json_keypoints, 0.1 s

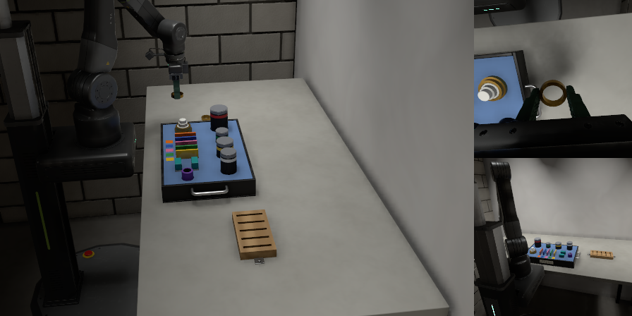R 328 177 140, 0 0 -100, 0 100 0, 43. Base. Camera 314 -1698 903, 11 87 -49, 99 -13 -1
{"arm": {"points": [328.2, 176.9, 259.9, 327.8, 146.1, 139.7, 327.8, 208.8, 140.0]}, "base": [0.0, 0.0, 0.000]}

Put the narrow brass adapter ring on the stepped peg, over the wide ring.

{"arm": {"points": [333.2, 125.0, 269.7, 332.9, 98.0, 149.8, 332.9, 150.9, 149.5]}, "base": [0.0, -0.1, 0.000]}
